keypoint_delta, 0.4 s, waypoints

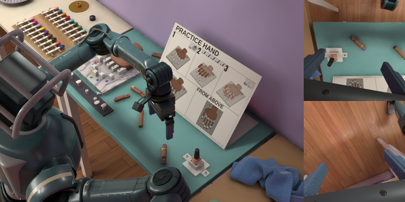R -110 1095 304, 0 100 0, -41 0 91, 110. L -4 1057 933, 0 100 0, -45 0 89, 109. Base. Camera 2045, -2 72 70, 100 3 0

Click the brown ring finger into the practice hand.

R500500500 L502578521489500428509500574 B500500500
